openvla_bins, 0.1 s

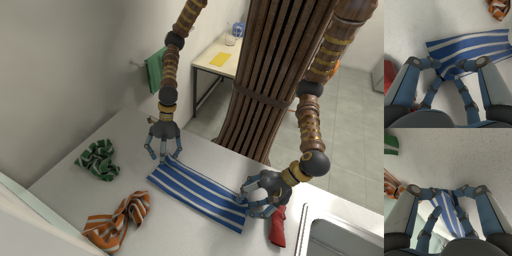R -134 132 884, -13 94 31, 99 10 12, 54, tips 0 -36 179, 36 0 178, 0 37 178, -37 1 178. L 212 285 748, -62 62 49, -78 -41 -47, 54, tips 0 37 179, 37 0 178, 0 -37 178, -37 0 178. Camera 1701, 0 -67 -75

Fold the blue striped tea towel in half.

128 127 128 128 128 128 66 128 128 128 128 128 128 128 128 128 128 128 128 128 128 128 128 128 128 65 128 127 128 128 128 128 128 128 128 129 128 128
